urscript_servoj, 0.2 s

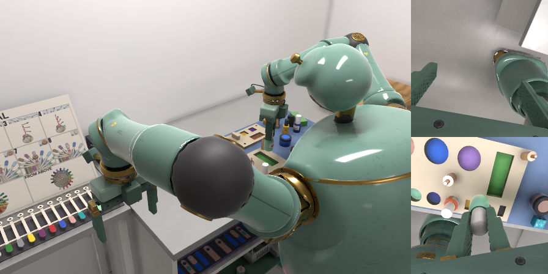R joints 135 38 -108 123 140 -96 86, 424 -140 156, 0 -1 -100, 37 -93 1, 20. L joints 37 139 -24 126 156 -84 33, 328 437 217, 0 0 -100, 0 -100 0, 110. Torso joints 203. Base. Camera -184 672 745, 64 -56 -52, -66 -75 0
servoj([2.3646, 0.6629, -1.8825, 2.1383, 2.4506, -1.6724, 1.4993]) # right
rq_move(209) # right
servoj([0.6437, 2.4225, -0.4147, 2.1942, 2.7167, -1.4744, 0.5738]) # left
rq_move(0) # left
set_torso([0.203])
set_base([0.000, 0.000, 0.0000])

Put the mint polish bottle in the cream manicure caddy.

servoj([2.3394, 0.4992, -1.8311, 2.1075, 2.4407, -1.6137, 1.5198]) # right
rq_move(255) # right
servoj([0.6448, 2.4219, -0.4156, 2.1938, 2.7176, -1.4747, 0.5729]) # left
set_base([0.000, 0.000, -0.0002])
